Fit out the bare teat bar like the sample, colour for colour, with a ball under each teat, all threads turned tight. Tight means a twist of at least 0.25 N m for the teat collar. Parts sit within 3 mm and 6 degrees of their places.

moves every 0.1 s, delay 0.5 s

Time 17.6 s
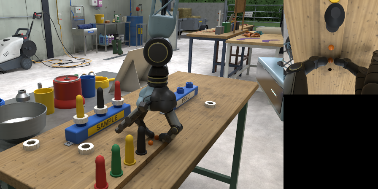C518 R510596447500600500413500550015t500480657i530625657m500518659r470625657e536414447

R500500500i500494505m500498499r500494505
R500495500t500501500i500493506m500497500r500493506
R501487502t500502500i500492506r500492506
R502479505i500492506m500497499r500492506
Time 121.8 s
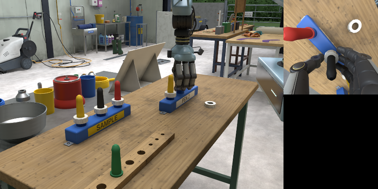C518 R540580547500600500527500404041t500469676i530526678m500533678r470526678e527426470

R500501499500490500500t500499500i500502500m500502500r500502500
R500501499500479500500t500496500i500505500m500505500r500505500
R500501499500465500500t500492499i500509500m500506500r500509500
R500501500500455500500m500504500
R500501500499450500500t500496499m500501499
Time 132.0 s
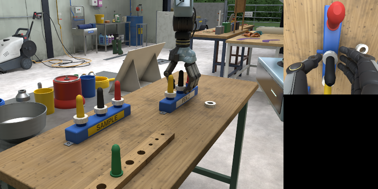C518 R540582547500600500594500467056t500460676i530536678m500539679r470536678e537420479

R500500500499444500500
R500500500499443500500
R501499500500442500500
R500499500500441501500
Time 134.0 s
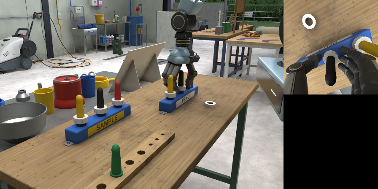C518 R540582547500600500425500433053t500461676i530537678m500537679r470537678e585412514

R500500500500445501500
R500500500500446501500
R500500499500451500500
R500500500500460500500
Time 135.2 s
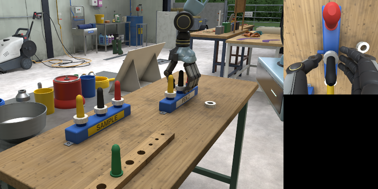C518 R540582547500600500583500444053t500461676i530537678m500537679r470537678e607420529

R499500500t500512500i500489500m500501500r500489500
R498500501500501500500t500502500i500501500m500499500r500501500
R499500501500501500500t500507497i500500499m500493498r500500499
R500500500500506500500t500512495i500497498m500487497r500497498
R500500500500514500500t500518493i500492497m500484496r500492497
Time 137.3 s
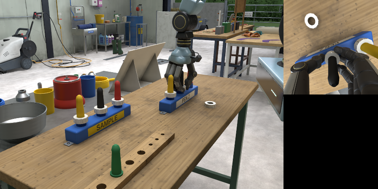C518 R541582547499600499406499466040t500472675i530517675m500535679r470518676e582411511

R499500499500559499500
R498500500500559499500
R498501500500558499500
R499500501500558499500
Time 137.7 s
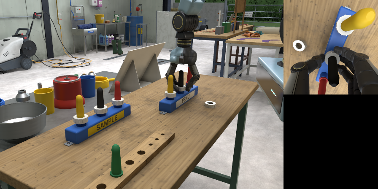C518 R541582546499600499411500546040t500472675i530517675m500535679r470517675e573410505

R499500501500558499500
R499500501500558499500
R499500501500558499500
R500501502500557500500
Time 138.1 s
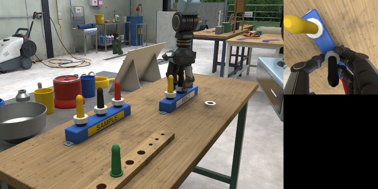C518 R540583546499600500474500597040t500472675i530517675m500535679r470517675e563411498

R500500502500556500500
R501500502500555500500
R501500502500555499500
R501500502500554500500
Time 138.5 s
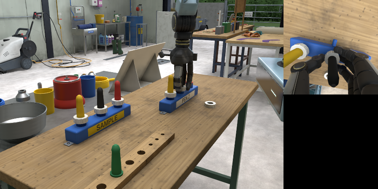C518 R539583546500600500553500585040t500472676i530517675m500535679r470517675e553413491

R501500502500554500500
R502500501500553500500
R502501501500551500500
R502501501500547500500
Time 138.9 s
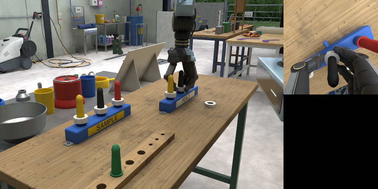C518 R539583547500600500598500522039t500472676i530517675m500534679r470517675e543417484

R502500501500543500500
R502500500500537499500
R501500500500532499500
R502501500500527500500
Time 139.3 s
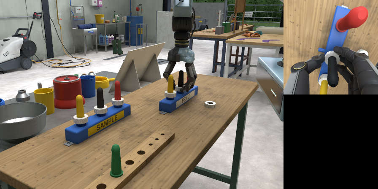C518 R539582547500600500587501451039t500472676i530517675m500535679r470517675e534422477

R501501500500521500500
R501500500500513500500m500476493r500498500
hold
hold
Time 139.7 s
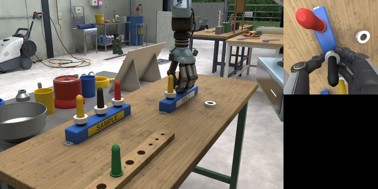C518 R539582548500600500551500414039t500472675i530517675m500535679r470519675e527427473

Rt500514496m500483496
Rt500505499m500492499r500499500
Rt500499500m500500501r500501500
R501500499i500501500m500501500
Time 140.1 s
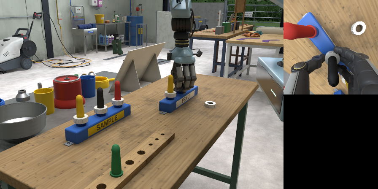C518 R539582548500600500534500406039t500473675i530517675m500535679r470518675e525429471

Rt500499500i500502500r500502500
Rm500501499r500502500
R500500500t500498499i500503500m500503499r500503500
Rt500494499i500510501m500505499r500509501
Rt500489499i500516502m500507499r500515501
Rt500488500i500519502m500508499r500518502
R500499500i500515502r500514502
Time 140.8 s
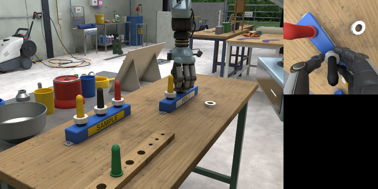C518 R539582548500600500533500406044t500470676i530518675m500537679r470519676e525429471

R500498500t500495501m500502500
R500494500m500499500r500504500
R500488500500497500500i500502500m500498500r500502500
R500479500500489500500m500497500
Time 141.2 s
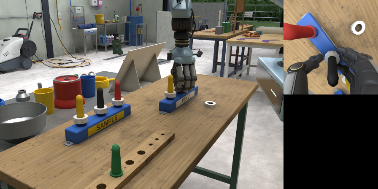C518 R539582548500600500533500406059t500461675i530532677m500544678r470533677e525429471

R500472500500479500500m500497500
R500468500500466500500m500497500
R500468500499457500500
R500468501499453500500
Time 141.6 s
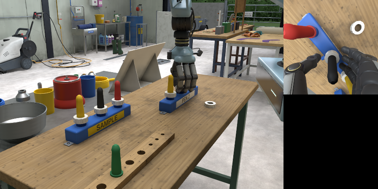C518 R539580548500600500534500406066t500456676i530541678m500545678r470541678e526427470

R500469501499452500500
R501470499500454500500
R505474497500456500500
R512485493500457500500
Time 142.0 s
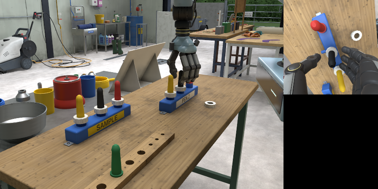C518 R539568548500600500570500429063t500456676i530541678m500542678r470541678e536417467

R519498491499457500500
R523508489499457500500
R523513488500457500500
R522515488500456500500
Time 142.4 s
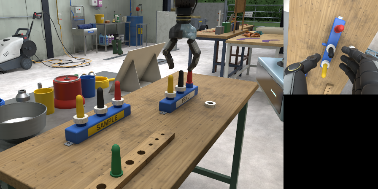C518 R540556547500600500599500487063t500456676i530541678m500542678r470541678e551406466

R521516488500456500500
R521516490499456500500
R521517489499456500500
R520517489500456500500
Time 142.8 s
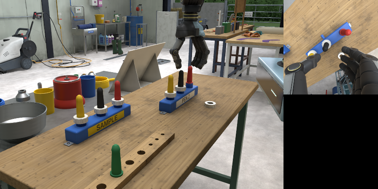C518 R548557544500600500592500540063t500456676i530542678m500542678r470541678e561401469

R520518489500456500500
R520519489500458500500
R520523490500462500500
R518526490500469500500
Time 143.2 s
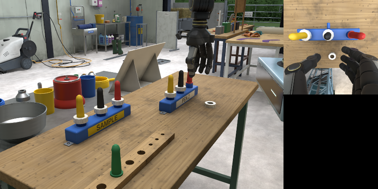C518 R558564539500600500544500590063t500456676i530542678m500542678r470541678e571399478

R515527492499481500500
R509524495
R504519498500499500500
R501513499
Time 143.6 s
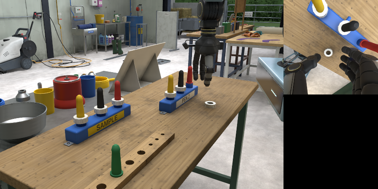C518 R566573535500600500486500599063t500456676i530542678m500542678r470541678e577399486

hold
hold
hold
R500500500
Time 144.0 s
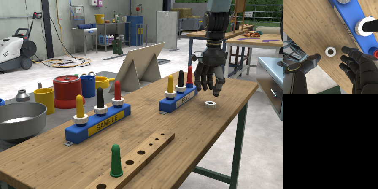C518 R570583533500600500469500595063t500456676i530542678m500542678r470541678e578404497

hold
hold
R500501500
R502508501
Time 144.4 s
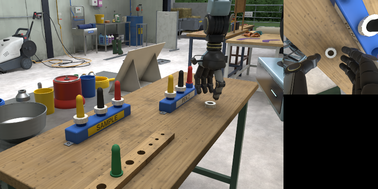C518 R570584533500600500470500595063t500456676i530542678m500542678r470541678e578405499

R503516502
R503520501
R501519500
R500516499
R500513500
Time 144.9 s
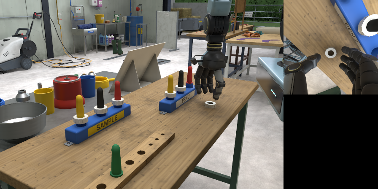C518 R570584533500600500470500595063t500456676i530542678m500542678r470541678e578406500

R500509500
R500506500
hold
R500501500
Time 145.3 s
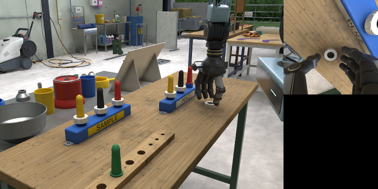C518 R571592534500600500470500595062t500456676i530542678m500542678r470541678e577411509

hold
hold
Rt500504500i500497500m500497500r500496500
Rt500507500i500493500m500493500r500493500
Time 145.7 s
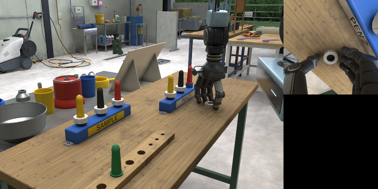C518 R571596534500600500470500595062t500456676i530541678m500542678r470541678e577413512

Rt500510500i500490500m500490500r500490500
Rt500512500i500489500m500489500r500488500
Rt500504499i500499500m500499500r500498500
Rt500509498i500497499m500497499r500496499
Rt500512497i500496499m500495499r500496499
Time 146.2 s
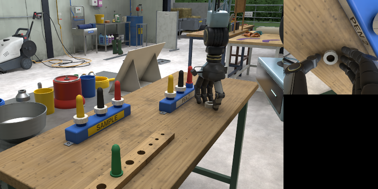C518 R571596534500600500470500595058t500459676i530539678m500539678r470539678e577413512

Rm500493499r500495499
R500498500i500495499m500491498r500495499
R500494500t500509498i500496500m500489498
R499487501500499500500m500488498r500497500
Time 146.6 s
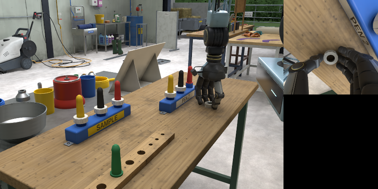C518 R571596534500600500470500595043t500466676i530532678m500533678r470531678e577413512

R499480503500498500500i500498500
R497476506500490500500i500498500m500487497
R495474509499476500500t500507499i500499500m500489498
R494476511500464500500t500505499m500490498
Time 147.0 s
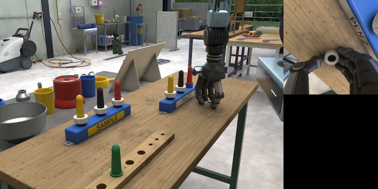C518 R571595534500600500470500595040t500470675i530526677m500534678r470525677e577413511

R494479512500457500500i500501500r500501500
R495483512500454500500t500504499i500502500m500491498
R494484513500453500500t500503499r500502500
R494484513500454500500
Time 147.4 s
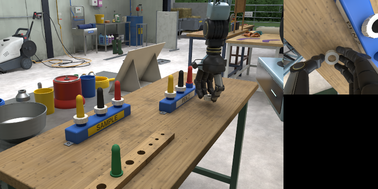C518 R570586536500600500455500589040t500471675i530524677m500534679r470524677e579406502

R494484512500454500500
R494484513500454500500t500505499m500489498
R493485513500454500500t500506499i500499500r500499500
R493485513500454500500
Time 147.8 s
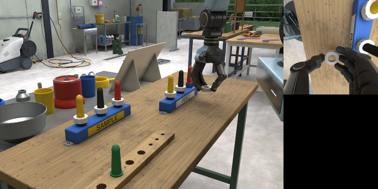C518 R567578541500600500411500545041t500470676i530525677m500534679r470525677e587403499

R493485513500454500500
R493484513500454500500m500491498
R493484513500454500500i500501500m500492498
R493485513500454500500t500505498r500501500
